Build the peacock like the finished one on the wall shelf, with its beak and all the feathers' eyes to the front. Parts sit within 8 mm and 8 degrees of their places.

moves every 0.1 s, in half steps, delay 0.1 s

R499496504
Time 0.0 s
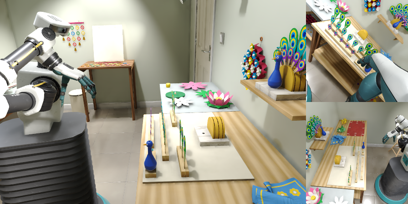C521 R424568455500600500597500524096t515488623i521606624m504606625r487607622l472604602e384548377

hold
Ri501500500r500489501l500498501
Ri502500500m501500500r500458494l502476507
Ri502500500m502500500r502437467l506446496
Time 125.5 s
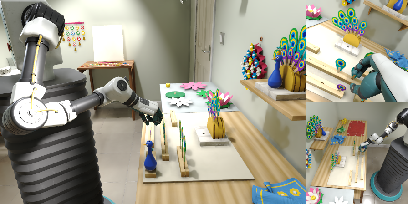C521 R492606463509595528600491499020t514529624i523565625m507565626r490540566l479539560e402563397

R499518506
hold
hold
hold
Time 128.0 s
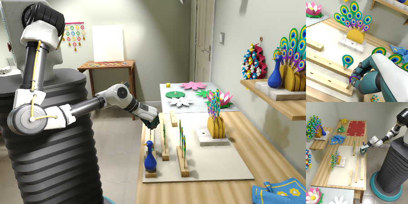C521 R493607468507595530600493498000t516541624i523553625m507551626r490540562l479539557e400569407

R559408506508500501500r500500497l500500498
R585422506510500499500r500501497l500500498
R603440502512500499500
R610458496516500498500
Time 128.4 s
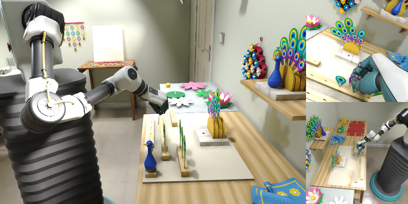C521 R506591469507593535600493498000t515540624i524552625m505550626r490541559l479540553e421558393

R614468491518500500500r500501498l500501498
R615476481518500500500
R614482475520500498500
R614494469522502498500r499501499l500501499
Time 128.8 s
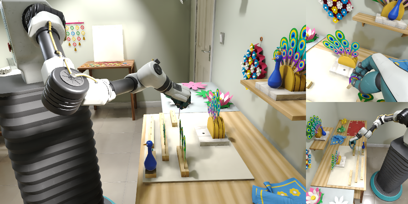C521 R528585466506589546600494497000t515540624i524552625m505550626r490542557l479541551e442541386

R613504467528502497500
R605518468532500499500
R598528471536500499500
R581536480536500499500
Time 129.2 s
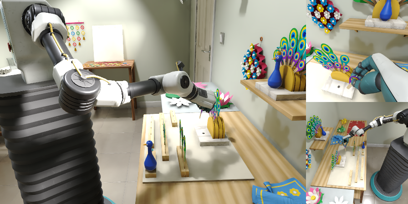C521 R550586460507578562600495496000t515540624i524552625m505550626r490543556l478541551e449543392

R565542490536502499500
R548546499534502499500
R537546509532502499500
R524538516528500499500
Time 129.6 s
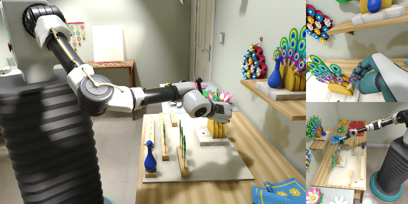C521 R562594458508560579600495494000t515540624i524552625m505550626r490543556l478541551e455550404

R512528519520500498500
R502516516512500499500
hold
hold
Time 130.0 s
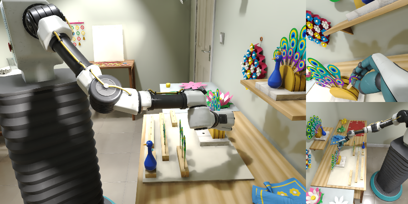C521 R565600461508550586600496493000t515540624i524552625m505550626r490543556l478541551e460553413

hold
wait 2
R496494500
R494494501
hold
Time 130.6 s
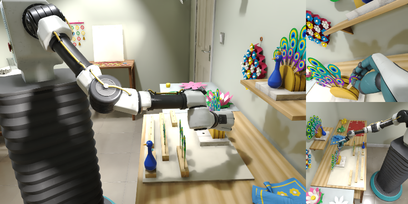C521 R565599461508550586600496493000t515540624i524552625m505550626r490543556l478541551e460553413

hold
hold
R496496504497498494500
R497496506495498488500
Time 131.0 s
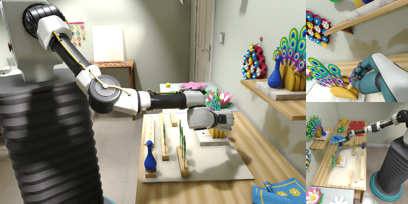C521 R565599461508550586600495493000t515540624i524552625m505550626r490543556l478541551e460553413

R497498508495498486500
R497498508495498488500
R497504512
R498510518t500516494i498493497m500490494
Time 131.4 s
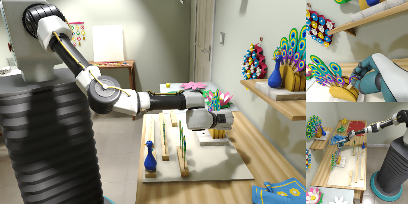C521 R565600462511552585599487495000t515540624i524552625m505550626r490543556l478541551e460553413

R496516522
R496516522
R496516520m499491495
R498514518
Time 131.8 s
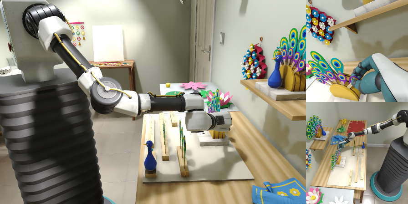C521 R565604466511552585599487495000t515540624i524552625m507550625r490543556l478541551e460555416

R497508514
hold
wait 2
R496496502t500508497i499497499m498496498
Rt500501500i500499500m500499500
